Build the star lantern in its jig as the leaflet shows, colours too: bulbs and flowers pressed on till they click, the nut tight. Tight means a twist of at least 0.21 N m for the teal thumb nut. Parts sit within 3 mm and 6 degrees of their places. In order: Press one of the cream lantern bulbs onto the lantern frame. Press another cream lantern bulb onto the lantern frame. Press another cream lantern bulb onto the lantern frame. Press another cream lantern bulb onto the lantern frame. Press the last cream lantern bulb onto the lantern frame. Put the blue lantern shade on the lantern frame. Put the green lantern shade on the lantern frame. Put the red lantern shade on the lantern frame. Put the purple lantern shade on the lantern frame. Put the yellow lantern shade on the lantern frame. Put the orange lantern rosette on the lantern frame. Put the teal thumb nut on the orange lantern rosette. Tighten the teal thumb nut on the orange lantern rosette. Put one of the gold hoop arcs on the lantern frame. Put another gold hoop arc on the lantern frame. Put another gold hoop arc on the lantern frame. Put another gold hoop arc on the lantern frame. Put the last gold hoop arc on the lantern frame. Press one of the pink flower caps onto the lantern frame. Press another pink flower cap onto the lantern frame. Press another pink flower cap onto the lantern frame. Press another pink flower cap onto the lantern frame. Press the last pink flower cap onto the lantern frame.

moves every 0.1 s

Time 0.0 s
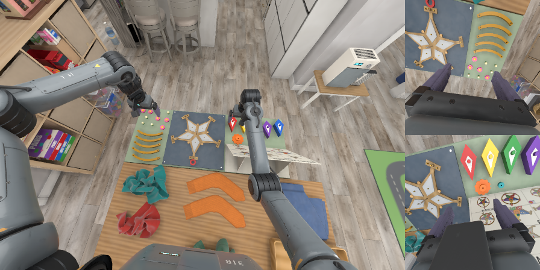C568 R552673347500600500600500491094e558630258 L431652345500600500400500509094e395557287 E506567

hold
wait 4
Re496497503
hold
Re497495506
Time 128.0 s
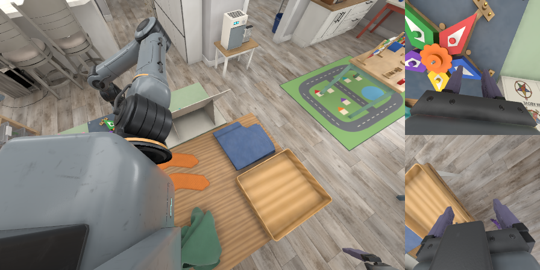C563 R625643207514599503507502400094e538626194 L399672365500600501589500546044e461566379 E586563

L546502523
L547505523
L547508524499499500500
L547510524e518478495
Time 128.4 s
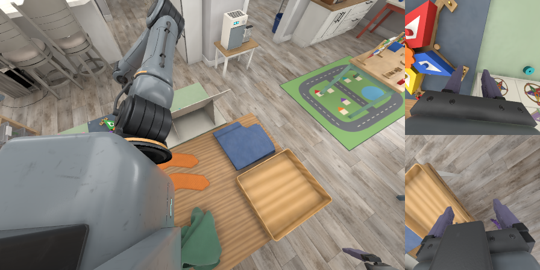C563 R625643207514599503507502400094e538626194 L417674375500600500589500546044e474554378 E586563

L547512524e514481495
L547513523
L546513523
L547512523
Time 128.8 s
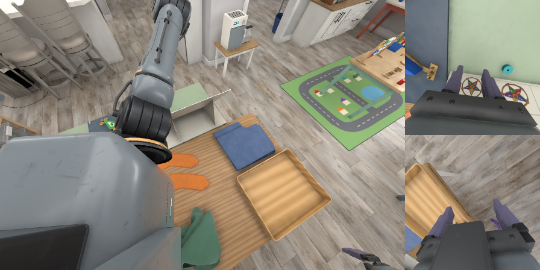C563 R625644207514599503507502400094e538626194 L440681387500600499588500547044e479548376 E586563

L546512523
L543512522
L537511519501499500500
L525508513
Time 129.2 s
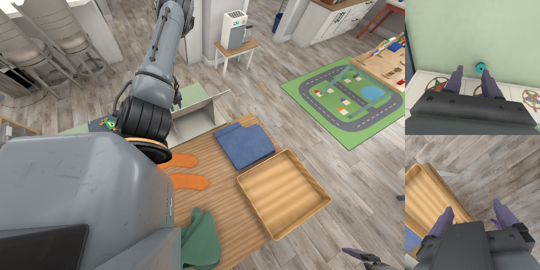C563 R625644207514599503507502400094e538626194 L457685396500600500588500547044e482547376 E586563

L514504506
L506502502
hold
hold
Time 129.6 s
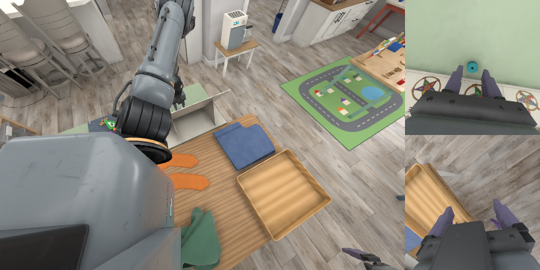C563 R625644207514599503507502400094e538626194 L462687398500600500588500548044e482547376 E586563

hold
L499505500
L499511500
L500515500
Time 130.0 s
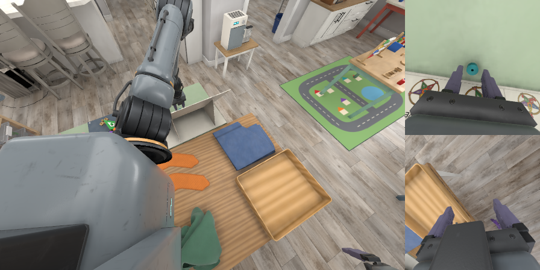C563 R625644207514599503507502400094e538626194 L462689398500600500588500548044e481549376 E586563

L500516499
L500513500
L500509500
L500504500
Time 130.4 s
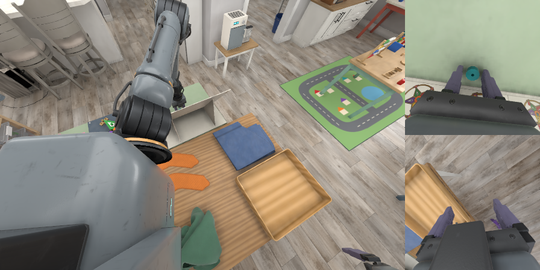C563 R625644207514599503507502400094e538626194 L462695398500600500588500548044e478554378 E586563

L500501500
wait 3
L500500500500500500460
L500500500500500500460
L500500500500500500460
hold
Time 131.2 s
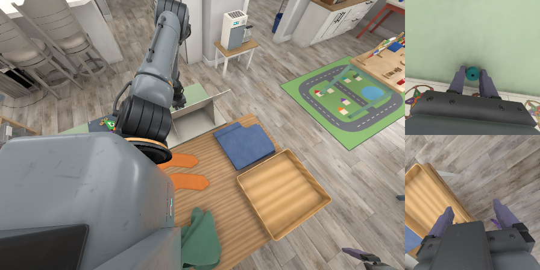C563 R625644207514599503507502400094e538626194 L462695398500600500588500548029e478554378 E586563

L500500500500500500466
hold
hold
L500496500
L498490499500499500500
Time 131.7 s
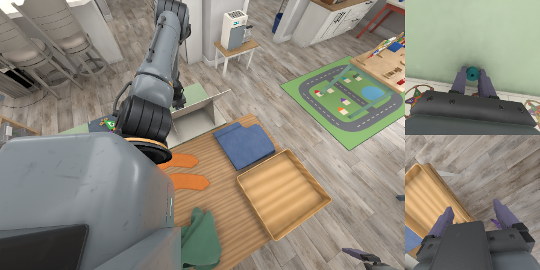C563 R625644207514599503507502400094e538626194 L462695398500600500588500548028e478554378 E586563

L492480496500495500500
L483472491499490500500
L473468487499484500500
L466468483500480500500
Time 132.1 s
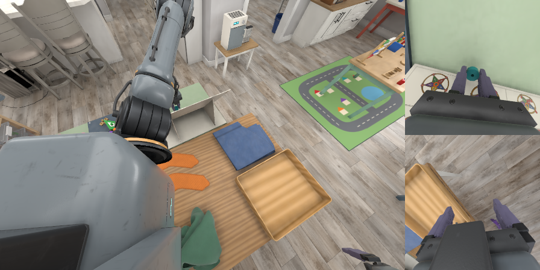C563 R625644207514599503507502400094e538626194 L455683395500600500580500560028e482546375 E586563

L463468482500478499500
L462469481500477499500
L462476481500477500500
L461486481499478500500
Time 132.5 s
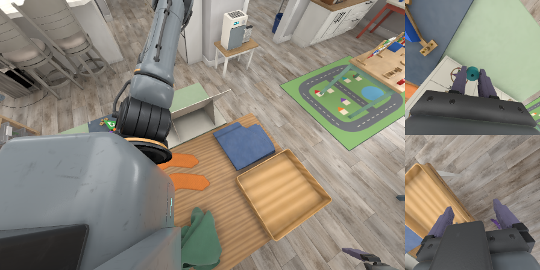C563 R625644207514599503507502400094e538626194 L438670386500600501555499584028e481540374 E586563

L461494481499478500500e482507505
L462498481500477500500
L462500481500477500500
L462501481500478500500
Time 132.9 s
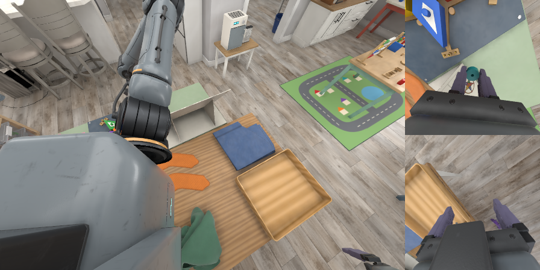C563 R625644207514599503507502400094e538626194 L424669378500600500527500596028e473545376 E586563

L462501481500478500500
L462500481500477500500
L462501481500477500500
L462503481500478500500
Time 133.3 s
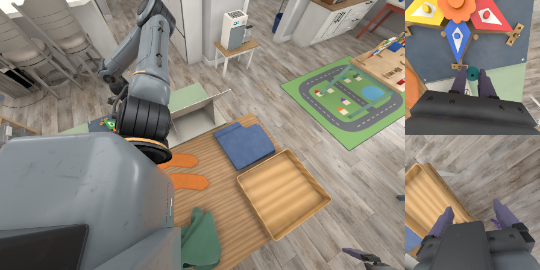C563 R625644207514599503507502400094e538626194 L405669369500600500488500599028e464556379 E586563

L462504481500478500500
L462504481500477500500
L462504481500477500500
L462504481500478500500
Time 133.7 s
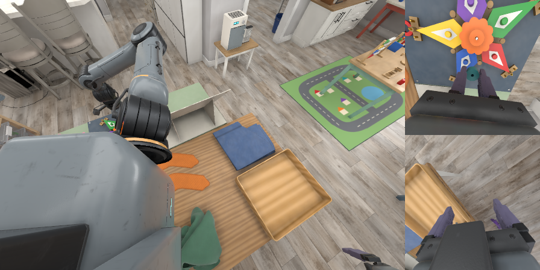C563 R625644207514599503507502400094e538626194 L388671360500600500455501589028e453573378 E586563

L465505483501480500500
L469504485501482501500
L479503490500487501500
L489502495500493500500
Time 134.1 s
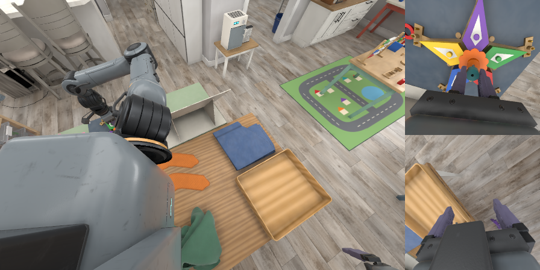C563 R625644207514599503507502400094e538626194 L376672354500600500433500574028e442584374 E586563

L496501498
hold
hold
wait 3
L500502500
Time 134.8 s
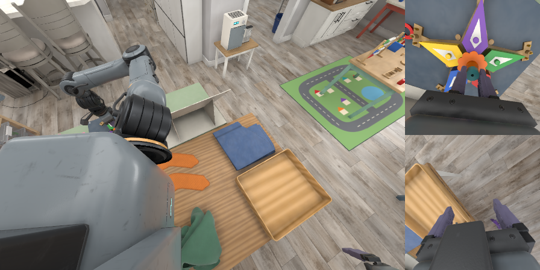C563 R625644207514599503507502400094e538626194 L374673353500600500431500573028e441585373 E586563

L501505500
L501506500
L500506500
L500505500
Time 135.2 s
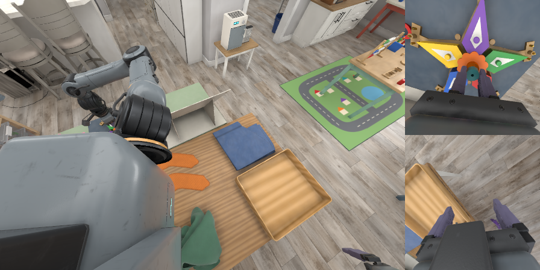C563 R625644207514599503507502400094e538626194 L375675353500600500431500573028e441586373 E586563

L500505500
L500505500
L500504500
hold
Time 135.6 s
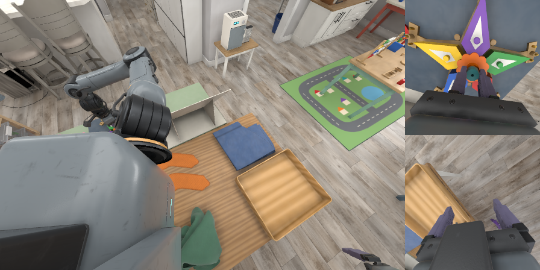C563 R625644207514599503507502400094e538626194 L375677353500600500431500573028e441586373 E586563

hold
L500501500500523500500
L500501500500546500500
L500501500500554500500
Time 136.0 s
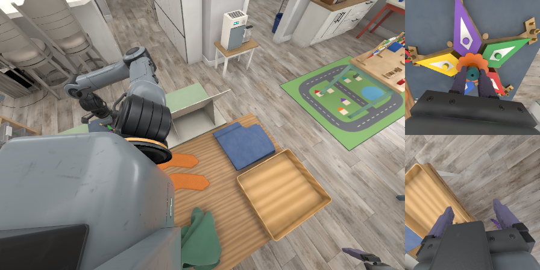C563 R625644207514599503507502400094e538626194 L375677353500600500469500595028e441587373 E586563

L500501500500555500500
L500501500500555500500
L500501500500555500500
L500501500500555500500
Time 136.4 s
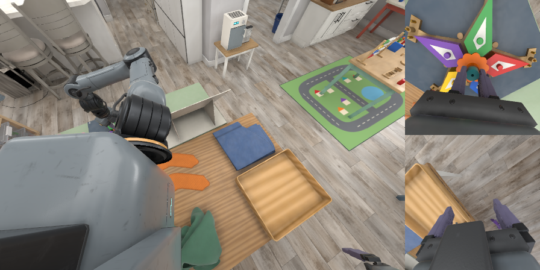C563 R625644207514599503507502400094e538626194 L375677353500600500549500587028e441587373 E586563

L500501500500555500500
L500501500500555500500
L500501500500555500500
L500501500500555500500
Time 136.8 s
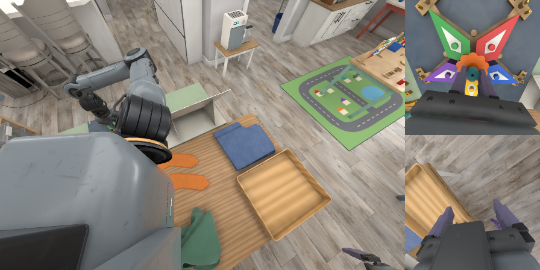C563 R625644207514599503507502400094e538626194 L375677353500600500597500524028e441588373 E586563

L500501500500555500500e500496501
L500501500500555500500
L500501499500555500500
L500501499500555500500
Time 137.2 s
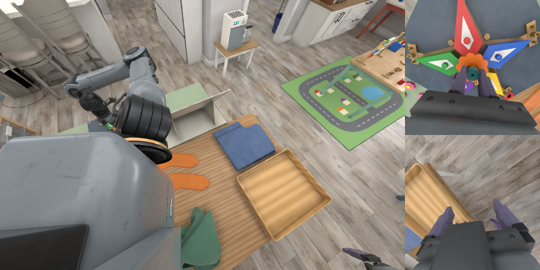C563 R625644207514599503507502400094e538626194 L375677353500600500589500454028e441587373 E586563

L500501499500555500500
L500501499500555500500
L500501499500555500500
L500501499500554500500
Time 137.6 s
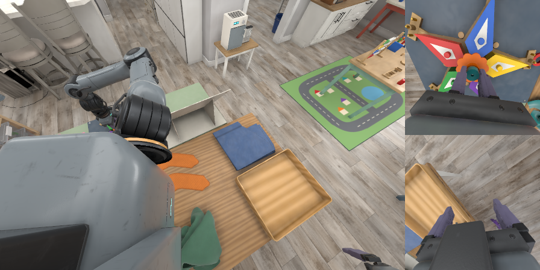C563 R625644207514599503507502400094e538626194 L375677353500600500525500403028e441587373 E586563

L500501499500554500500
L499502499500555500500
L499502499500555500500
L499502500500554500500
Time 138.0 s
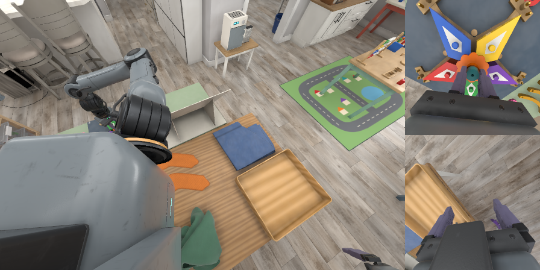C563 R625644207514599503507502400094e538626194 L375677353500600500438500422028e441588373 E586563

L499502500500550500500
L499502500500532500500
hold
hold
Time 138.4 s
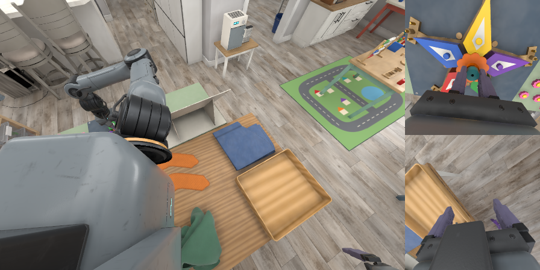C563 R625644207514599503507502400094e538626194 L375677353500600500413500451028e441588373 E586563

L499501500500500500500
hold
hold
L500500500500500500500
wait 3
L499500500500500500512
hold
L499501500500499500500
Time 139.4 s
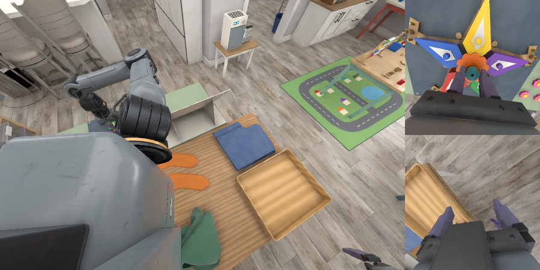C563 R625644207514599503507502400094e538626194 L375677353500600500413500452039e441588373 E586563

hold
L500501499500498500500
L500501500500482500500
L500500500500462500500
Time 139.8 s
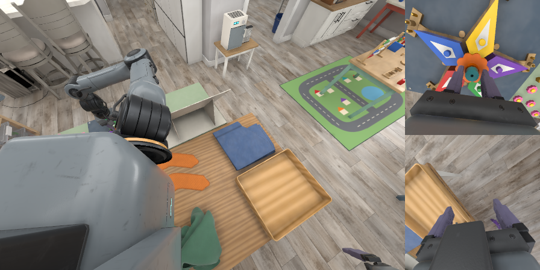C563 R625644207514599503507502400094e538626194 L375677353500600500419500441040e441588373 E586563

L500499500500452500500
L500500500500449500500
L500500500500449500500
L500500500500449500500
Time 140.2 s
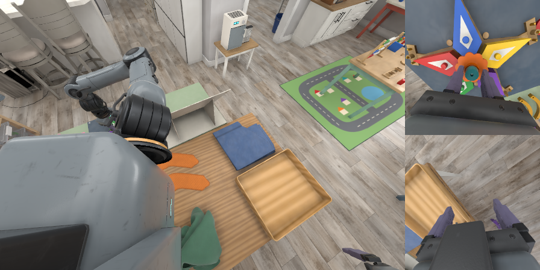C563 R625644207514599503507502400094e538626194 L375677353500600500491500400040e441587373 E586563

L500500500500448500500
L500500501500448500500
L500500500500449500500
L500500500500449500500
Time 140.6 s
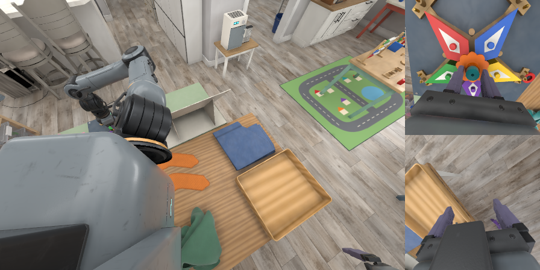C563 R625644207514599503507502400094e538626194 L375677353500600500556500417040e440586373 E586563

L500500500500449500500
L500500500500449500500
L500500500500449501500
L500500500500449501500
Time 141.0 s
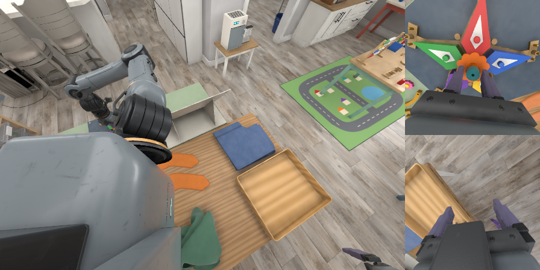C563 R625644207514599503507502400094e538626194 L375677353500600500598500480040e440585373 E586563

L500500500500448500500
L500500500500448500500
L500500500500449500500
L500500500500449500500
